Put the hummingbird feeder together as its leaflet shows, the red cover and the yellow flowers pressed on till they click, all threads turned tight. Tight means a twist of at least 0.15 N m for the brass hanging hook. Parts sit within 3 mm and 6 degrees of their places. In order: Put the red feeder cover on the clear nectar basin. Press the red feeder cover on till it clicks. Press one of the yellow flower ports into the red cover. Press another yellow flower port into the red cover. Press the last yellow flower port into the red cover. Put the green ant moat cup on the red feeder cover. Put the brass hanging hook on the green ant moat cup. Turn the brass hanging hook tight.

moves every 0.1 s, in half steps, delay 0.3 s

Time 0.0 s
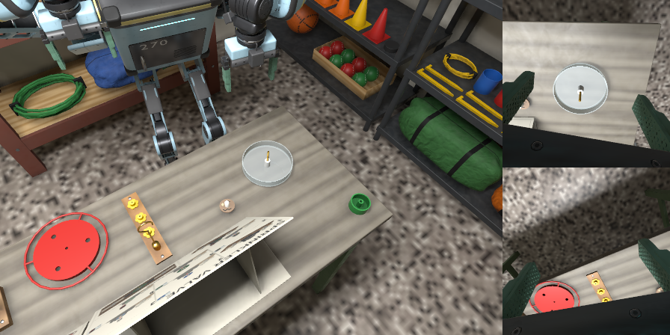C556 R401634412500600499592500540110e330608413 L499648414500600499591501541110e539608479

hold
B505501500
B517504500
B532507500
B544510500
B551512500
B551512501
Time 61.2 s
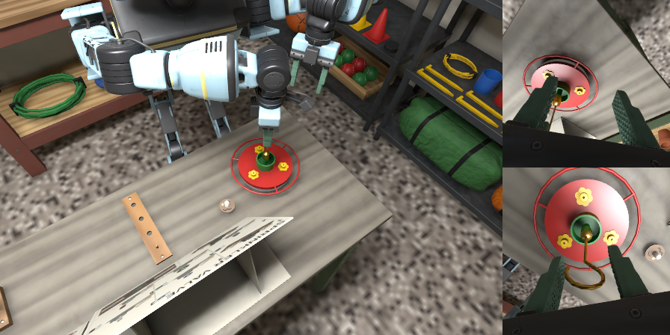C556 R511668384500600500517500401042e434617386 L537656419491597476593500464062e584627493

R500500500500394498500
R498500500500448500500
R500500500500518500500
R500502500500568502500
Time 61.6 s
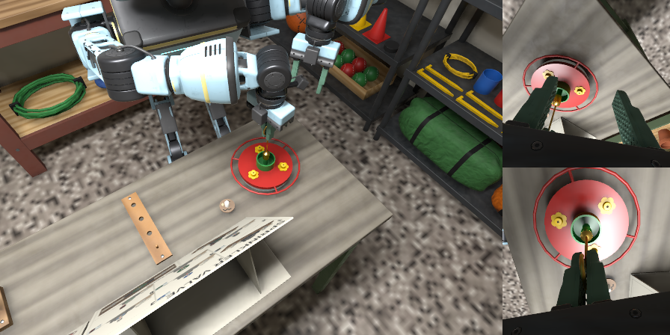C556 R511668384500600500578500437004e434619386 L537656419491597476593500464062e584627493

R500504500500596502500
R500504500500608502500
R500506500502610502500
R500506500502608502500
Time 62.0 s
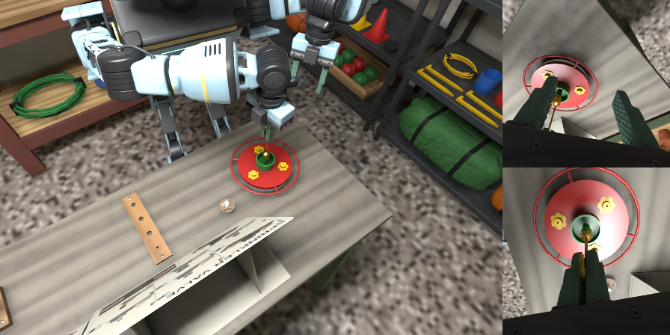C556 R511668384500600500555500417003e434618386 L537656419491597476593500464062e584627493

R500506500502608502500e499484508
R500506500502610502500
R500506500502610502500
R500506500502610502500
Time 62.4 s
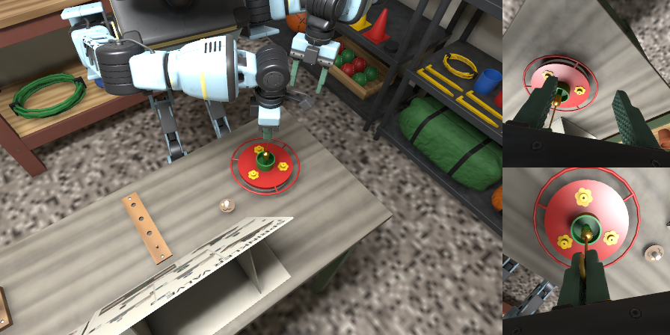C556 R511668384501600500486500401003e434616386 L537656419491597476593500464062e584627493

R500506500502610502500
R500506500502608502500
R500506500504610502500e503482514
R500506500504610500500
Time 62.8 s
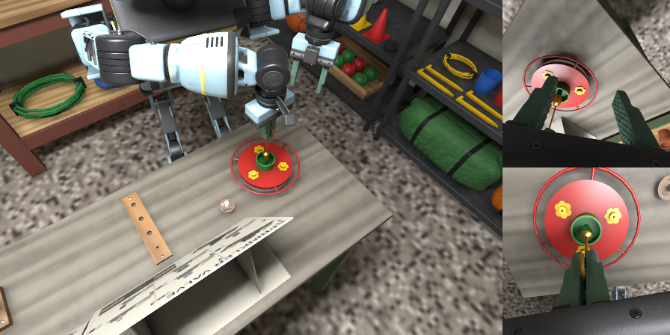C556 R511668384501600499412500453003e434611389 L537656419491597476593500464062e584627493

R500506502502606500500
R502506502502572500500
R502506500504528500500
R500506500
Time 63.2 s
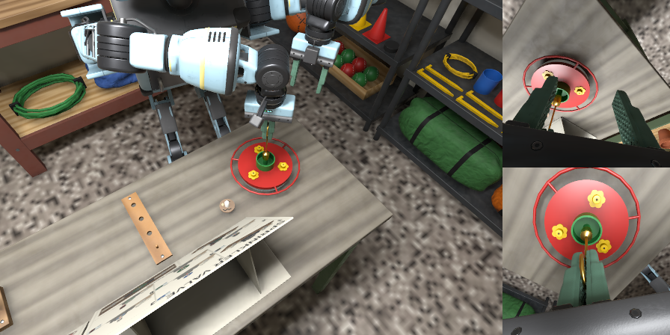C556 R511668384500600499405501532003e434607393 L537656419491597476593500464062e584627493

hold
R500500500500500500500
hold
hold
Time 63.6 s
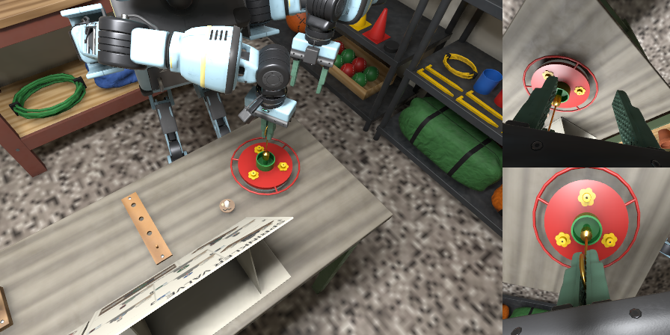C556 R511668384500600499410500544003e435606393 L537656419491597476593500464062e584627493

hold
R500500500502496500540
R500502500502474498540
R500504500502448498536
R500504500500420500500
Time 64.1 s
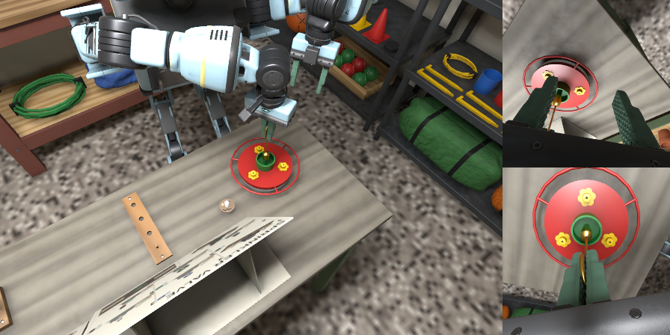C556 R511668384500600499410500544003e435606393 L537656419491597476593500464062e584627493

R500502500500400500500
R500498500500394498500
R500498498500392498500
R500500500500390500500
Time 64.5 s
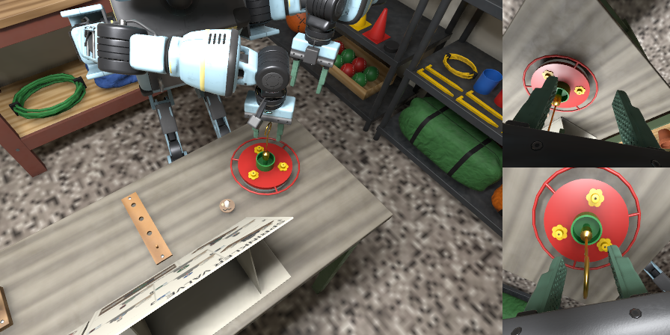C556 R511668384500600500400500498048e434610390 L537656419491597476593500464062e584627493

R500502500500392500500e502514494
R500500500500392498500
R500500500500392498500
R500500500500392498500
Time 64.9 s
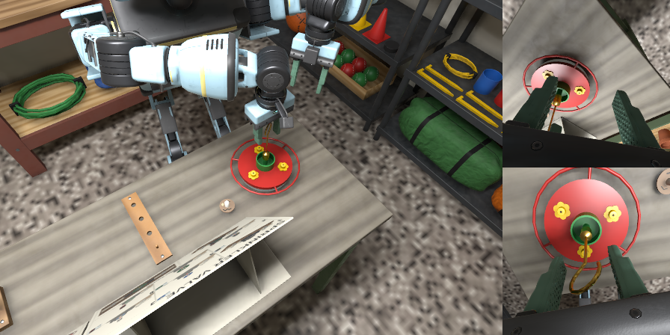C556 R511668384500600500434500425048e434614388 L537656419491597476593500464062e584627493

R500500500500390498478
R500500500498390498500
R498502500498392500460e500506498
R500500500500392500471
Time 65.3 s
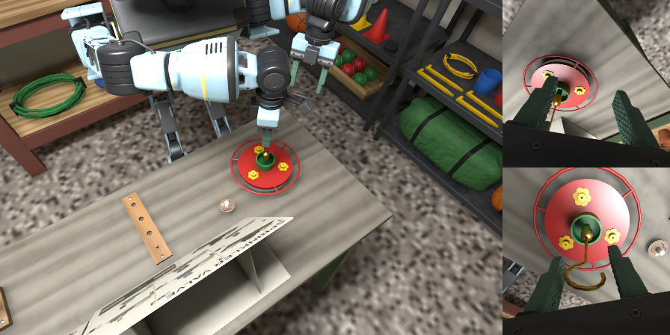C556 R511668384500600501510501401048e434618386 L537656419491597476593500464062e584627493

R500500500500402500500
R500500500500462500500
R500500500502530500500
R500502500502576500500
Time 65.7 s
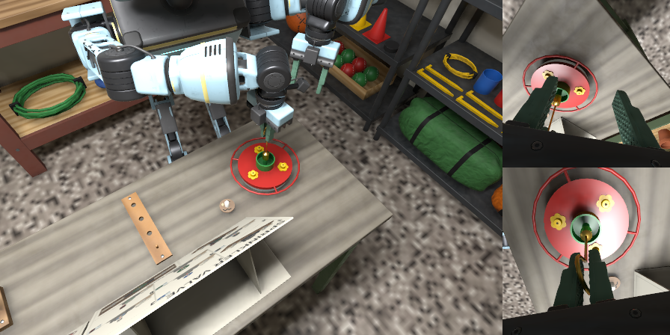C556 R511668384500600500574500433004e434619385 L537656419491597476593500464062e584627493

R500504500500598502500
R500504500500608502500
R500506500502610502500
R500506498502608502500e498486506
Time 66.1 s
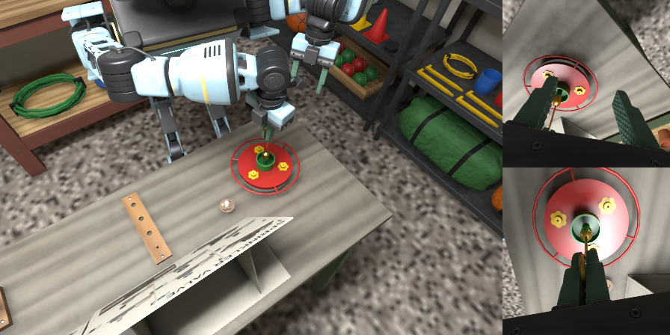C556 R511668384500600500568500426003e434619385 L537656419491597476593500464062e584627493

R500506498502608502500
R500506500502608502500
R500506500500610502500
R500506498502610502500
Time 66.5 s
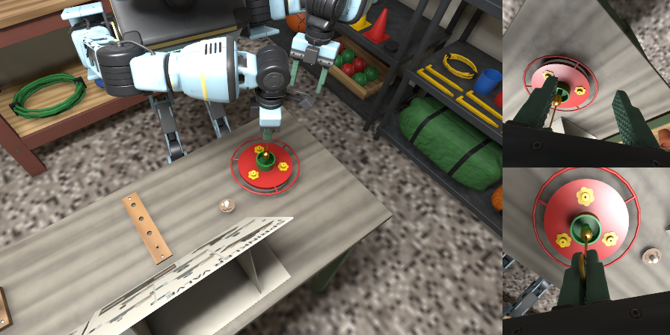C556 R511668384500600500492500400003e434616386 L537656419491597476593500464062e584627493

R500506498502610502500e501482512
R500506498502610502500
R500508500502608502500
R500508500502608502500
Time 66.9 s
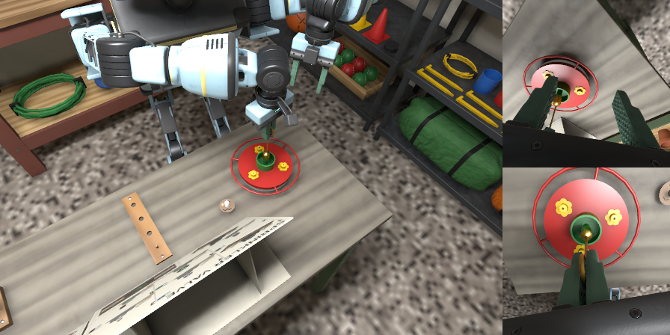C556 R511668384500600500421500439003e434613388 L537656419491597476593500464062e584627493

R500508500502600500500
R500506498502564500500
hold
hold
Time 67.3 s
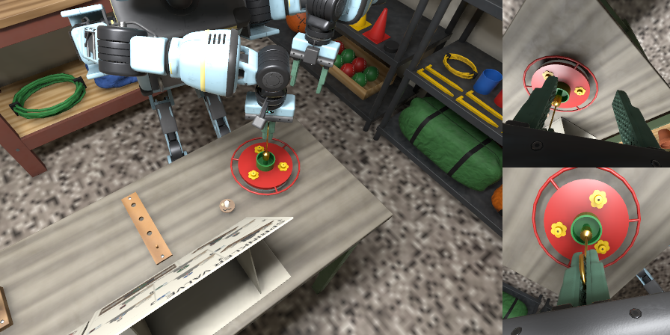C556 R511668384500600499401500517003e434609391 L537656419491597476593500464062e584627493

hold
R500506500500474500540
R500504500500446500540
R500500500502420498535
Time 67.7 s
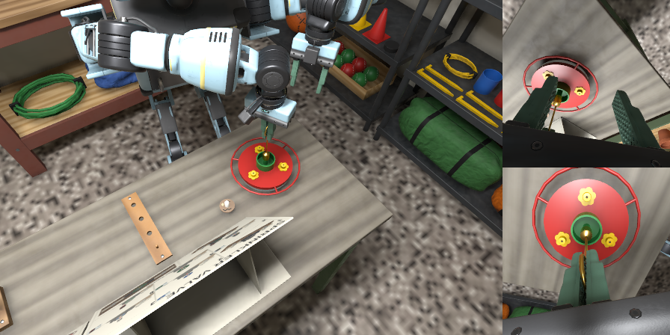C556 R511668384500600500410500544003e434607392 L537656419491597476593500464062e584627493

R500498498502400498500
R498498500500392500500e501516490
R500498500498392500500
R500498500500392498500
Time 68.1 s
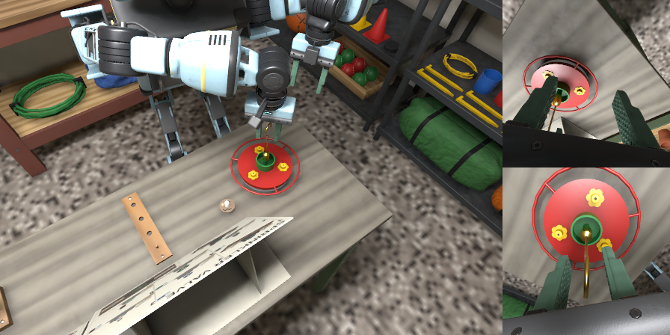C556 R511668384500600500400500499048e434611390 L537656419491597476593500464062e584627493

R500500500500392498500
R500502500500392498500e500510494
R500500500500390500500
R500498500500390500500
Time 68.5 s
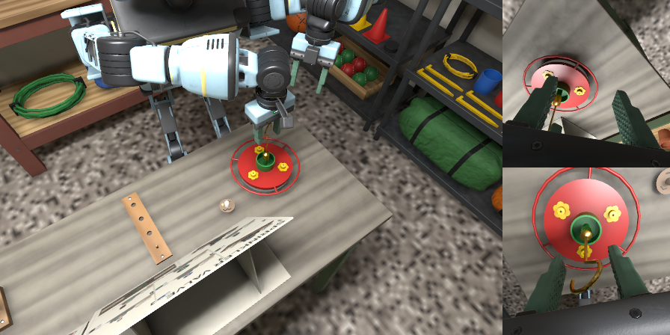C556 R511668384500600500426500433048e434613388 L537656419491597476593500464062e584627493

R500500500500390498478
R500500498500392498500
R500502500500392498460
R500502500500392498472
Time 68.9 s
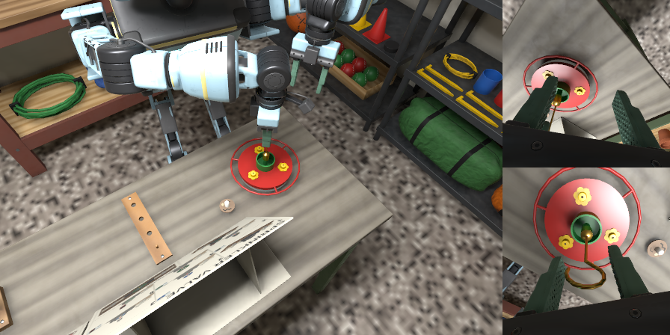C556 R511668384500600500511500401048e434617386 L537656419491597476593500464062e584627493

R500500500500402500500
R500500500500462500500
R500500500500530500500e500488504
R500502500500576502500
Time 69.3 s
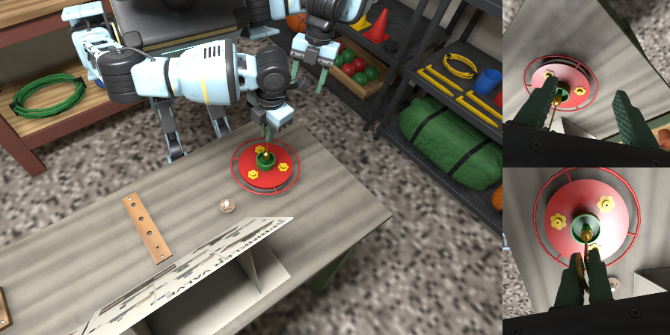C556 R511668383500600500580500440004e434621385 L537656419491597476593500464062e584627493

R500504500500600502500
R500506500500608502500
R500506500500608502500
R500506500502608502500
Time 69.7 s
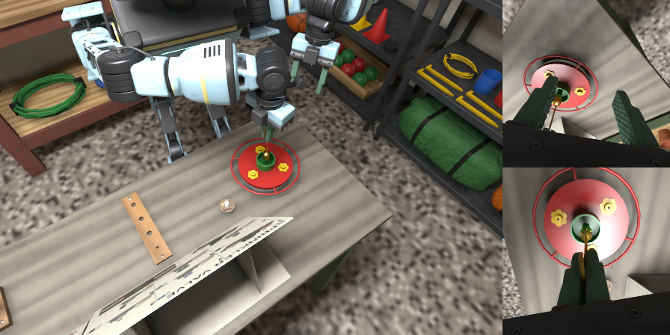C556 R511668383501600500560500420003e434618385 L537656419491597476593500464062e584627493

R500506498502610502500
R500506498502610504500
R500508498502610502500e503482510
R500508500502610502500
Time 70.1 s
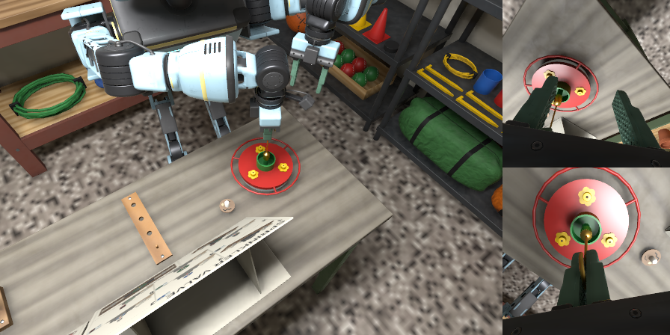C556 R511668384501600500482500402003e434616387 L537656419491597476593500464062e584627493

R500508498502608502500
R500508498502608502500
R500508498502610502500
R500508498502610502500
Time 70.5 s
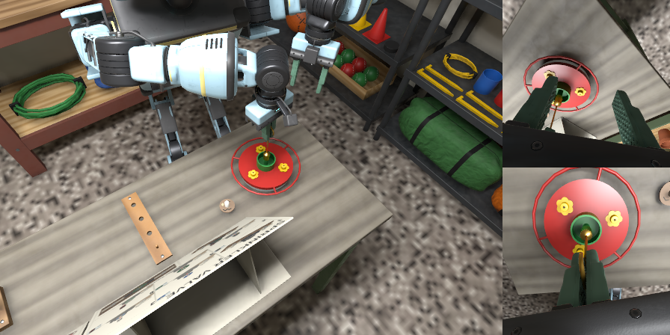C556 R511668384501600499415501447003e434611389 L537656419491597476593500464062e584627493

R498508498502602502500
R498508498502562502500
R498508498502522500500
hold
